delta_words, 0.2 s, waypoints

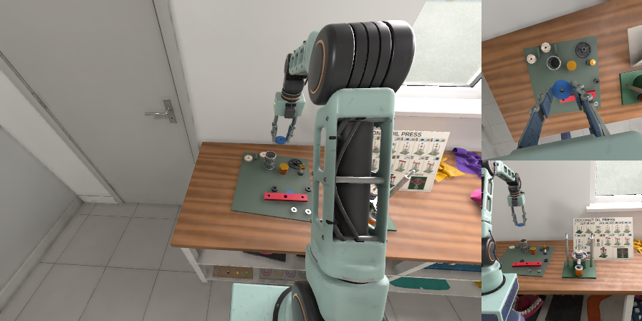R 169 467 606, 0 100 9, 100 0 -5, 45. Base. Camera 737, 0 71 70, 100 0 0

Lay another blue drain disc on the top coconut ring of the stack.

R right 51 up 24 near 25 cw 1 close 4 B500500500
